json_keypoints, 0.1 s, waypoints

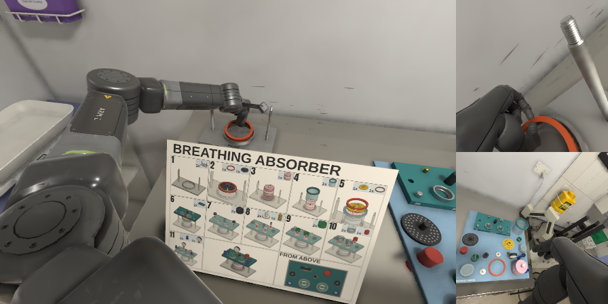R 365 -387 483, 0 0 -100, 100 0 0, 96, tips 15 -12 123, 21 106 124, 4 106 125, -13 107 122, -28 104 102. L 599 454 34, 12 5 -99, -92 -36 -14, 0, tips 18 -36 106, 19 -54 108, 7 -45 63, -10 -42 56, -22 -42 51. Base. Head 41 45. Camera 53 54 550, 53 47 -71, 66 -75 0
{"right": {"points": [365.3, -386.6, 602.7, 307.2, -386.5, 482.7, 423.2, -386.5, 482.7], "thumb": [14.9, -12.0, 123.1], "index": [21.1, 105.6, 124.2], "middle": [3.9, 106.3, 125.3], "ring": [-12.5, 106.7, 121.6], "little": [-28.2, 104.3, 102.2]}, "left": {"points": [584.3, 447.3, 152.7, 590.0, 450.1, 32.4, 608.4, 457.4, 35.1], "thumb": [17.5, -36.1, 105.9], "index": [18.9, -54.5, 107.8], "middle": [6.6, -45.3, 62.6], "ring": [-10.4, -42.1, 56.4], "little": [-22.0, -42.1, 51.2]}, "base": [0.0, 0.0, 0.000], "head": [0.720, 0.787]}

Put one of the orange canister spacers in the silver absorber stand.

{"right": {"points": [365.7, -386.9, 602.6, 307.6, -386.8, 482.6, 423.6, -386.7, 482.5]}, "left": {"points": [585.7, 448.6, 149.9, 589.4, 449.8, 29.5, 608.3, 457.4, 31.9], "thumb": [18.5, -45.6, 100.6], "index": [21.4, -43.9, 101.2], "middle": [6.6, -45.3, 62.5], "ring": [-10.6, -42.3, 56.1], "little": [-21.4, -41.2, 51.0]}, "base": [0.0, 0.6, 0.000]}
